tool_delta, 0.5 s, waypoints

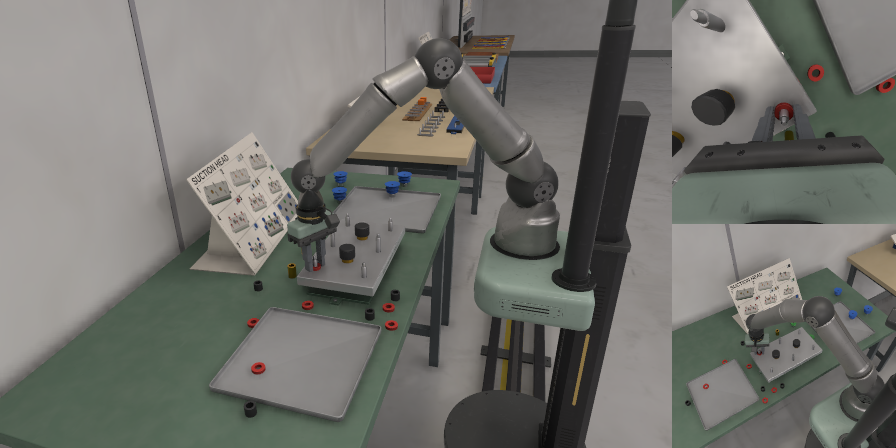R -82 622 1071, 0 100 0, -76 0 -66, 26. Base. Camera 700, -2 44 90, 100 5 0

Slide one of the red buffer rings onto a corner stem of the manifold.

R500500503500500500515 B500500500
